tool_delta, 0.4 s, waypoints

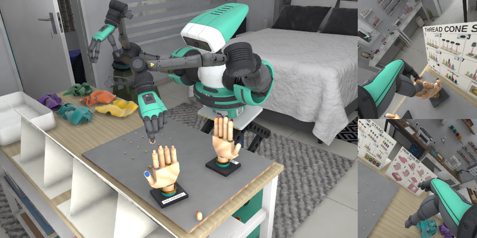R -334 318 1310, -1 100 1, -72 0 -69, 96, tips 15 -12 123, 21 106 124, 4 106 125, -13 107 122, -28 104 102. L -113 458 825, 4 100 -3, -35 4 94, 4, tips 15 -34 125, 16 -60 125, 6 -45 63, -10 -43 56, -22 -42 51. Base. Camera 1512, -3 44 90, 100 6 0

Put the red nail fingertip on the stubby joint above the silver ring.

R500500500 L500492519502500490496t502486496i502513495m500500500r500501500l500500500
